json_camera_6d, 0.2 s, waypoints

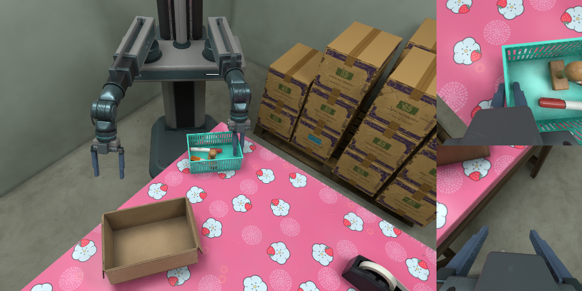R -393 103 1046, -8 92 39, -100 -9 1, 80. L 78 27 1146, 0 91 41, -99 6 -13, 15. Camera 916, 5 -65 -76
{"right": {"position": [-0.393, 0.103, 1.046], "rotation": [-0.046, 0.391, -0.919, -0.996, -0.091, 0.011], "gripper": 0.080}, "left": {"position": [0.078, 0.027, 1.146], "rotation": [0.145, 0.409, -0.901, -0.989, 0.062, -0.131], "gripper": 0.015}}

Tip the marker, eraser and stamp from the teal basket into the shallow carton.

{"right": {"position": [-0.394, 0.103, 1.046], "rotation": [-0.046, 0.391, -0.919, -0.996, -0.091, 0.011], "gripper": 0.080}, "left": {"position": [0.078, 0.027, 1.146], "rotation": [0.145, 0.407, -0.902, -0.989, 0.062, -0.131], "gripper": 0.000}}
